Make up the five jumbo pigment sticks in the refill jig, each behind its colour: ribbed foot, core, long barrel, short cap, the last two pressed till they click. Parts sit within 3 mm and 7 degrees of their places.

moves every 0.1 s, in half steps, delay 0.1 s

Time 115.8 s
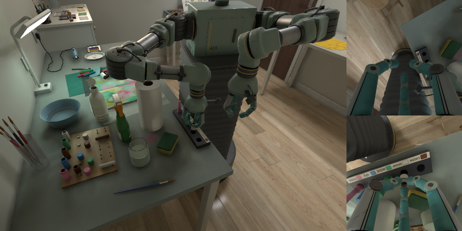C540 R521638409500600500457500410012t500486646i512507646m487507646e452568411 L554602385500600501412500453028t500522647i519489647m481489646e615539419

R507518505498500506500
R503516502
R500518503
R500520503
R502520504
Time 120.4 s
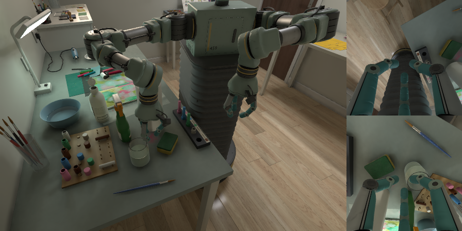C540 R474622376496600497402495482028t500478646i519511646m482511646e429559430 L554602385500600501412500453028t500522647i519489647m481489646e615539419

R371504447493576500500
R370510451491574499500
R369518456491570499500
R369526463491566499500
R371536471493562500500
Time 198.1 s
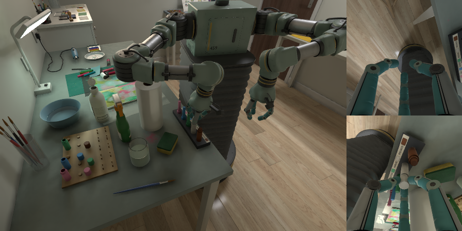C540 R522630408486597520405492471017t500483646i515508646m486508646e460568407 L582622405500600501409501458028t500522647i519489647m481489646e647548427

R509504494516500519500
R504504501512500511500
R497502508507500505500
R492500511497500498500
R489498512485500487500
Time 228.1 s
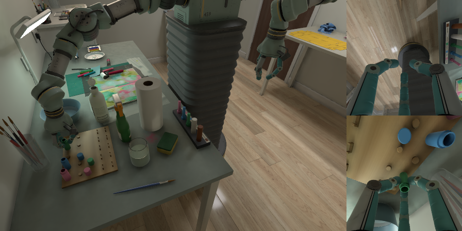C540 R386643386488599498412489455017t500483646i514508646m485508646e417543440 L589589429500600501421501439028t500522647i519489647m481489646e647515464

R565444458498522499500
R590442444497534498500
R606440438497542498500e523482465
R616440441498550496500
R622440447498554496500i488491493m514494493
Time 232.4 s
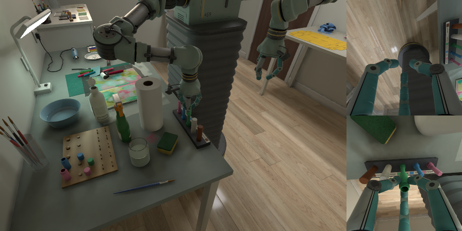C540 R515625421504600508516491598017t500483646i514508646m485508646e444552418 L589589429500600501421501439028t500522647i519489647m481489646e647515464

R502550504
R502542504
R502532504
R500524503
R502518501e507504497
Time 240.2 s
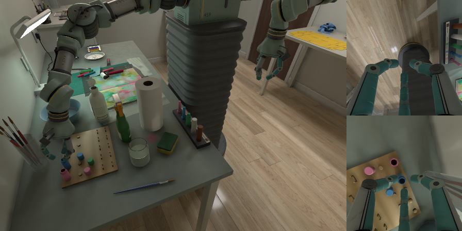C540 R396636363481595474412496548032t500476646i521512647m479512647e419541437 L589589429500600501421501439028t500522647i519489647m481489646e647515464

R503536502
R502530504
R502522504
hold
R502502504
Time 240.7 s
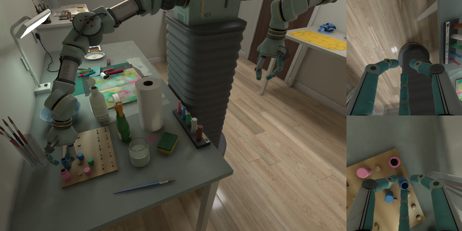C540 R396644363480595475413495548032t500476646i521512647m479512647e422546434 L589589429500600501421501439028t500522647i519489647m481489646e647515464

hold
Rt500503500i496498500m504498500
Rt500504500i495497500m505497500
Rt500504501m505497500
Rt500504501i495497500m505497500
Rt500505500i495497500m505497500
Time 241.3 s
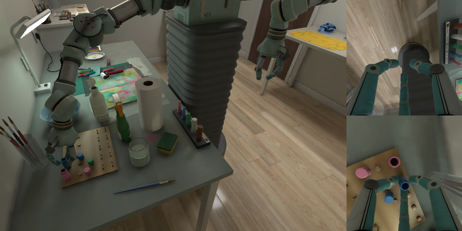C540 R396644363480595475413495548024t500480647i517510647m483510647e423547434 L589589429500600501421501439028t500522647i519489647m481489646e647515464

Rt500502499i499499499m501499499
Rt500505497i494496496m506496496
Rt500509495i489493493m512493493
Rt500512495i486492492m515492492
Rt500511495
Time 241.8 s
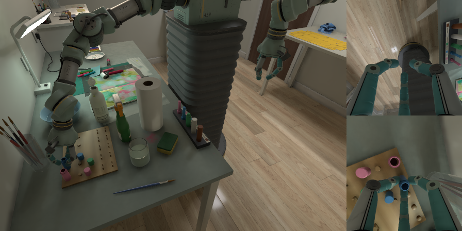C540 R396644363480595475413495548019t500482646i514509646m485508646e423547434 L589589429500600501421501439028t500522647i519489647m481489646e647515464

hold
hold
hold
hold
R502494501
hold
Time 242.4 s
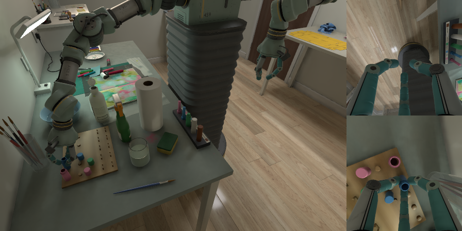C540 R396644363480595475413495548018t500483646i514509646m485508646e423547434 L589589429500600501421501439028t500522647i519489647m481489646e647515464

hold
hold
R506476502
R514454500500502500500
R541438497500512497500
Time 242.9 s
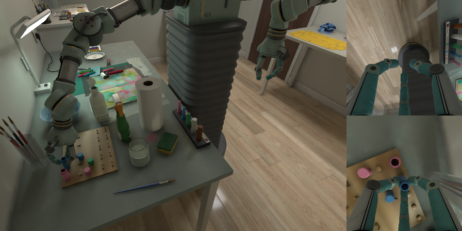C540 R397640362480595475413495549018t500483646i514509646m486508646e421544435 L589589429500600501421501439028t500522647i519489647m481489646e647515464

R574436496500522493500
R608434496500536490500
R626432499502546487500
R636436506502554487500
R636440513503560485500
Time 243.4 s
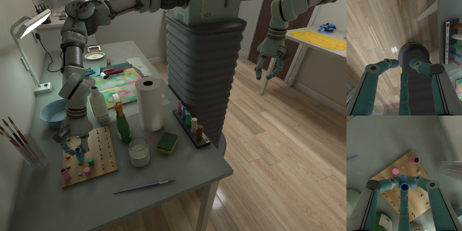C540 R420626362482596481430501572018t500483646i514509646m486508646e419536435 L589589429500600501421501439028t500522647i519489647m481489646e648515464

R637446522503564485500e521486474
R637450532505568486500i488492494e527486465
R637454542504570488500
R633460551505572489500
R631464562506574492500
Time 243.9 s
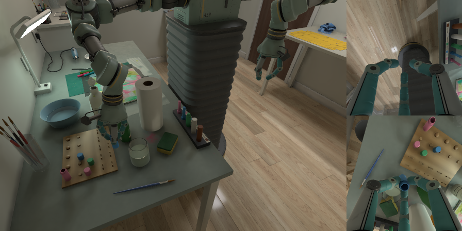C540 R452615370485599493478504597018t500483646i514508646m486508646e424534430 L589589429500600501421501439028t500522647i519489647m481489646e647515464

R626470571507576493500
R624476581508576496500
R615482590508576496500
R609490598508574499500
R604496606507572500500
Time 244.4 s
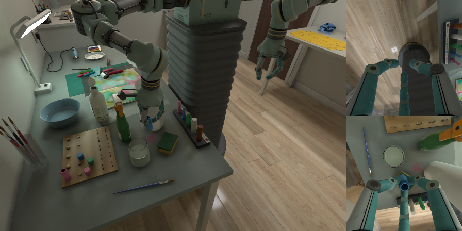C540 R481611389488599506537498593018t500483646i514508646m486508646e430536423 L589589429500600501421501439028t500522647i519489647m481489646e647515464

R596502613508568503500
R590506618508564503500
R583514621509560504500
R576518621508556506500
R566522611507546505500
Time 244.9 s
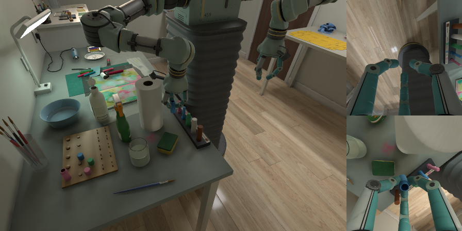C540 R499613413491598516575496566018t500483646i514508646m486508646e436542420 L589589429500600501421501439028t500522647i519489647m481489646e647515464

R556524597505536503500
R544526576503524502500
R532526555503514502500
R517518532
R508508513i488493494m513491492
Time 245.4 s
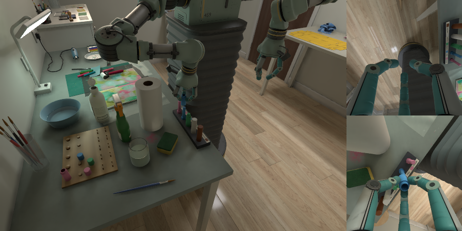C540 R510619432492597522588497548018t500483646i514508646m486508646e445553417 L589589429500600501421501439028t500522647i519489647m481489646e647515464

hold
hold
hold
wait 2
R499498502
hold
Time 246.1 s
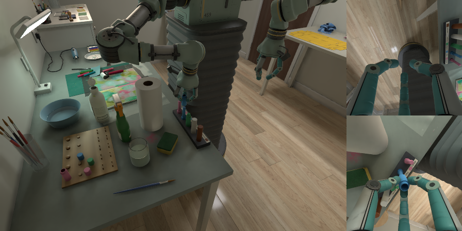C540 R511620433492597522588496548018t500483646i514508646m485508646e446555417 L589589429500600501421501439028t500522647i519489647m481489646e647515464

hold
hold
R504510505498500499500
R505522506
R504536505
R502544504
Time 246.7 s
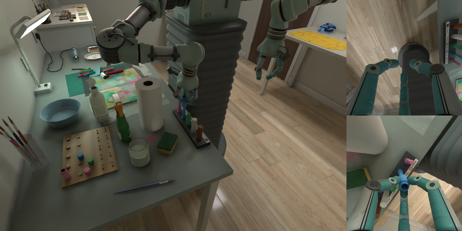C540 R511622433493597521588496548018t500483646i514508646m485508646e446556417 L589589429500600501421501439028t500522647i519489647m481489646e647515464

R500548503
R500550503e508520506
R502542501
R500532503
R500524503
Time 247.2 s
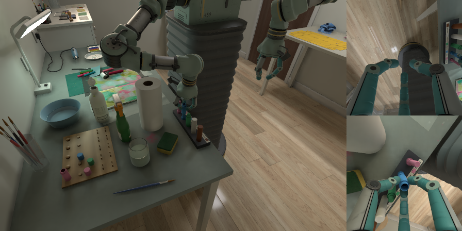C540 R511633433492597522588496548018t500483646i514508646m485508646e447561419 L589589429500600501421501439028t500522647i519489647m481489646e647515464

R500518503m514493492
hold
R502504501
hold
hold
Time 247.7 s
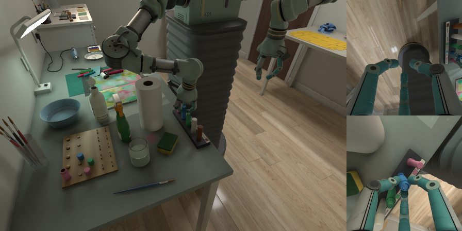C540 R511637433493597521588496548018t500483646i515508646m487508645e447562420 L589589429500600501421500439028t500522647i519489647m481489646e647515464

R495502497m512492494
R493496493
R500494493
R511494498
R517496507
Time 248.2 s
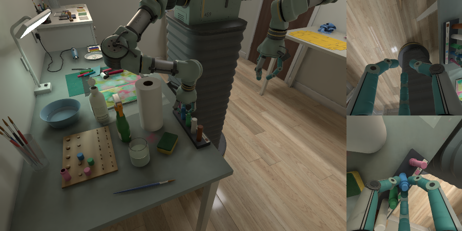C540 R510637432493597521588496548018t500483646i514509646m486508646e447562420 L589589429500600501421501439028t500522647i519489647m481489646e647515464

R514496515
R503496520
R493496520m514492492
R483498510
R483498500
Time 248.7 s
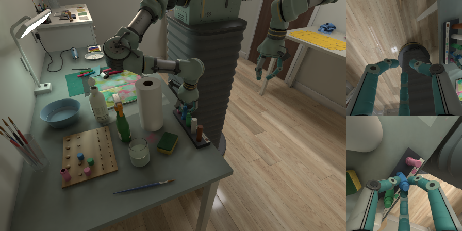C540 R512637434493597521588496548018t500483646i514509646m485508646e448563420 L589589429500600501421501439028t500522647i519489647m481489646e647515464

R493500495
R506500495
R510500497
hold
hold
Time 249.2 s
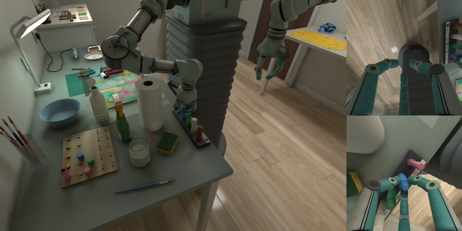C540 R511638433493597521588496548018t500483646i514509646m486508646e447563420 L589589429500600501421501439028t500522647i519489647m481489646e647515464

hold
hold
R500504503t500513493i484490490m518489489
R500512503t500524486i472483478m530483477
R502516504t500533477i462477464m539477463
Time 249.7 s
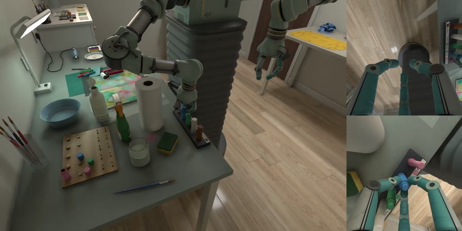C540 R511638433493597521588496548018t500483646i514508646m486508646e447563420 L589589429500600501421501439028t500522647i519489647m481489646e647515464

R502516504
R500520503
R499524504t500531479
R499522504t500531479m537477465
R499522504
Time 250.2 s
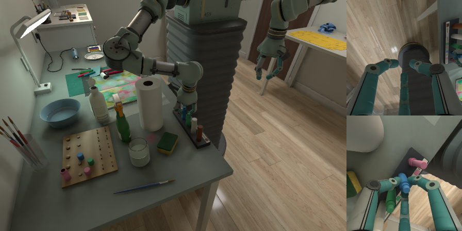C540 R511640433493598521588496547015t500485644i514508645m488509644e448564420 L589589429500600501421500439028t500522647i519489647m481489646e647515464

hold
hold
hold
R498510506
R498502506
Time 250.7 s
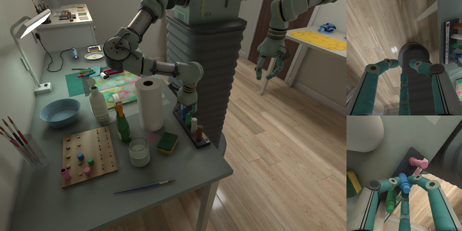C540 R511640432493598521588496547015t500485644i515507645m489509644e448564420 L589589429500600501421500439028t500522647i519489647m481489646e647515464

R498496506
R498490506t500525485i468483475m529481477
R499490504t500509496i487493494m511493494
Rt500499500i501500500m500500499
Rt500498500i501501500m499501500
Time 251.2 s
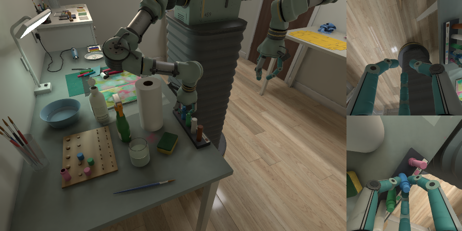C540 R511639433493597521588496548016t500484645i515508646m488510645e447564420 L589589428500600501421501439028t500522647i519489647m481489646e647515464

Rt500497499i502501499m498501499
R500496503t500497500i502501499m497501500
Rt500492501i506504500m492503501
Ri506504500m492503501
Rm494502501
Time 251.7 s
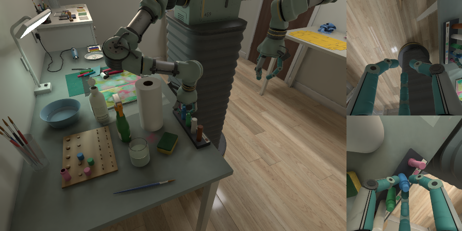C540 R511639433493597521588496548026t500478645i519510646m484512645e447564420 L589589429500600501421501439028t500522647i519489647m481489646e647515464

Ri502502500m497501501
Rm498500501
hold
hold
R500470503
R502440501
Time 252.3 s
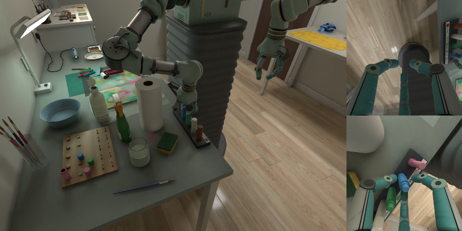C540 R511637433493597521588496548038t500473646i523513646m477513646e447563420 L589589429500600501421501439028t500522647i519489647m481489646e647515464

R498414496497500500500
R494406488496502502500t500499500
R481412472493502503500t500503499i495497498m505497498
R471424452492504504500t500501500i499500500m501499500
R452442426489504505500t500505499i493496498m507496498
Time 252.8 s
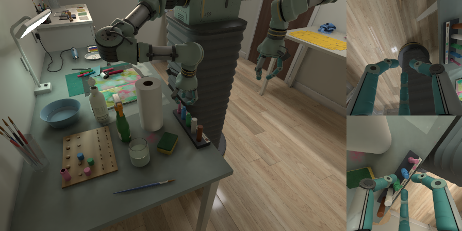C540 R509620429492598518588498547034t500474646i522512645m479512646e445554418 L589589429500600501421501439028t500522647i519489647m481489646e647515464

R438458404487506505500t500510496i487493494m513492494
R423474391484506506500t500499501i502501501m498501501e454446519
R418484387484506506500
R413492388481508506500
R408496392481508506500
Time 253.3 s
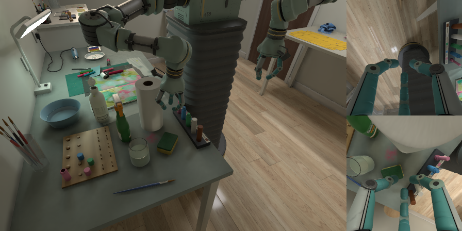C540 R493612405489599508590507542031t500476646i520511646m480511646e434542421 L589589429500600501421501439028t500522647i519489647m481489646e647515464

R402498396478508506500
R399498401478508506500
R395502405478508506500
R389506411478508506500
R385510417477508505500
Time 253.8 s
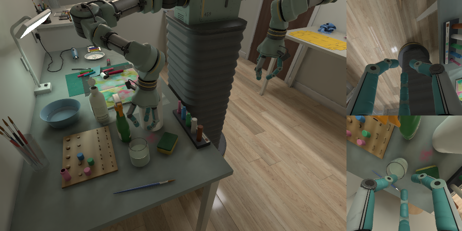C540 R466613378484598491593518533035t500475647i522513646m478513647e425538429 L589589429500600501421501439028t500522647i519489647m481489646e647515464

R380512424478508504500
R378514430478508504500
R375520438479508505500
R374526446480508503500
R370530451480506503500
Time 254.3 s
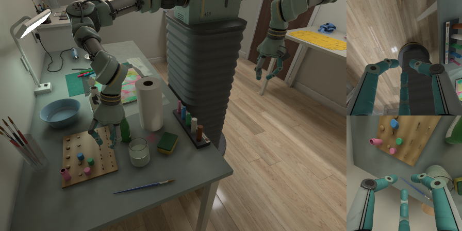C540 R437618360480595477594525524035t500475647i522513646m478513647e420538435 L589589429500600501421501439028t500522647i519489647m481489646e647515464

R370536458482506502500
R374540466483506503500
R386544477486506502500e511524495
R403546485489504502500e518528488
R425542491492502501500
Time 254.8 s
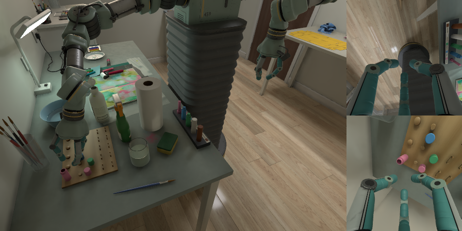C540 R408628352478592467594528516035t500475647i522513646m478513647e421542435 L589589429500600501421501439028t500522647i519489647m481489646e647515464

R445536498
R472522502
R490508503497500500500
hold
R502496504
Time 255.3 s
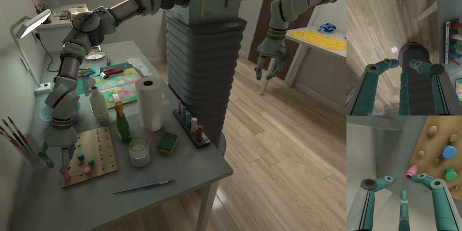C540 R401634351478591464594529515035t500475647i522513646m478513647e423546434 L589589429500600501421501439028t500522647i519489647m481489646e647515464

hold
R502498504
R502512504502500501500
R504526505
R504538505
R504538505
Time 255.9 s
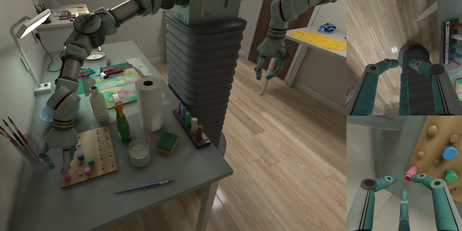C540 R401636351477591465594530515035t500475647i522513646m478513647e424548433 L589589429500600501421501439028t500522647i519489647m481489646e647515464

R502532504
R502522504
R501512506
R502502504
hold
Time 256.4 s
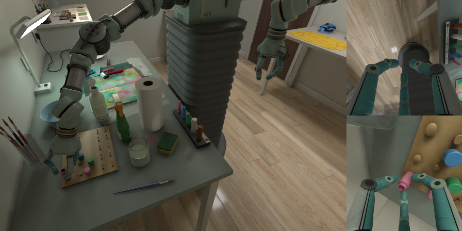C540 R401644351477591465594529515035t500475647i522513646m478513647e428554431 L589589429500600501421501439028t500522647i519489647m481489646e647515464

Rt500504500i497498500m504498500
Rt500505500i496498500
Rt500505500i496498500m504498500
Rt500505500i496498500m504497500
Rt500505500i496498500m504497500
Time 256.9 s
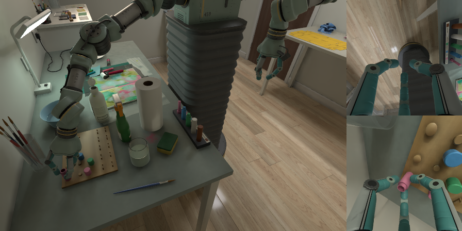C540 R401644351477591465594530515027t500479647i519511646m481511647e428554431 L589589429500600501421501439028t500522647i519489647m481489646e647515464

Rt500505500i496498500m504497500
Rt500501500i499500500m501500500
Rt500504498i495497497m506497497
Rt500508496i490494495m511494494
Rt500511495i486492493m514492492
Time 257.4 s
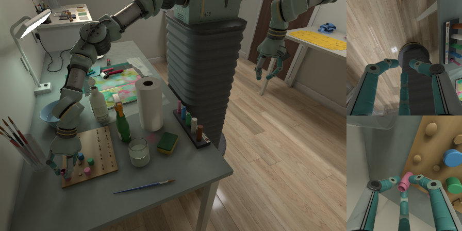C540 R401644351477591465594530515020t500483647i516510646m484509647e428554431 L589589429500600501421501439028t500522647i519489647m481489646e647515464

R502496504t500510495
hold
hold
hold
Rm512492493
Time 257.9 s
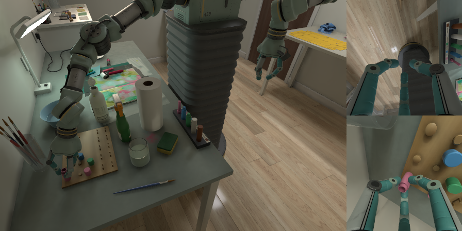C540 R401644351477591465594529515018t500484646i516509646m485509646e428554431 L589589429500600501421501439028t500522647i519489647m481489646e647515464

R502494504
hold
hold
R502494504
hold
hold
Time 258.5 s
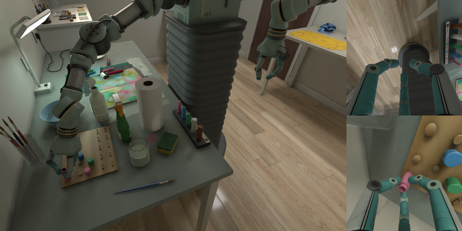C540 R401644351477591465594530515018t500484646i516509646m485509646e428554431 L589589429500600501421501439028t500522647i519489647m481489646e647515464

R509476504
R521456508502494504500
R552440517510476510500
R582438529518454516500
R606438537526432521500
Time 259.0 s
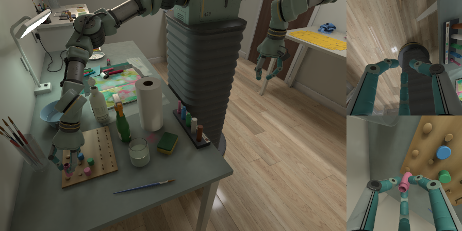C540 R407637353477591466591532525018t500484646i516509646m485509646e424548433 L589589429500600501421501439028t500522647i519489647m481489646e647515464

R619440541532418528500
R620442542535410527500
R615448543537408527500
R606452544537406524500
R603456545536406521500
